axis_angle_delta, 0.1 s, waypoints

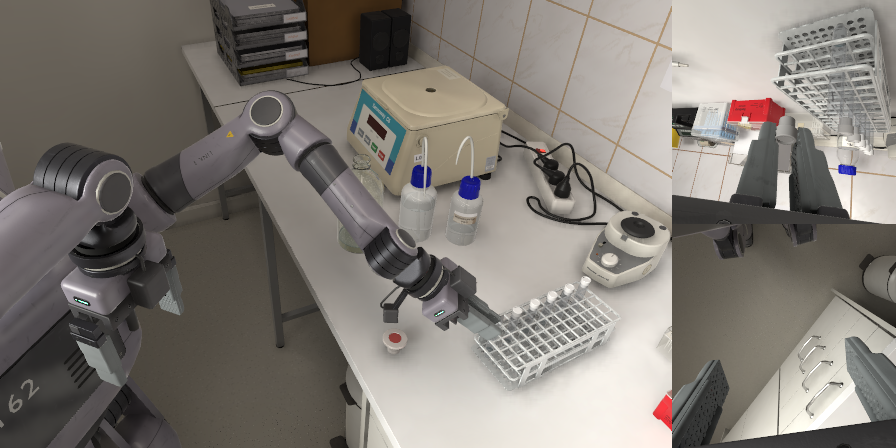R 275 46 315, 0 0 -100, 0 100 0, 94. L 643 363 140, 77 16 -62, -19 98 1, 15. Camera 611 -214 778, -28 72 -64, 93 37 0

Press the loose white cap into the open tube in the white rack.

right position: 0.0 0.0 0.0
left position: 0.2 2.2 0.2; rotation: 0.07 -0.62 0.78 4.2; gripper: 0.0
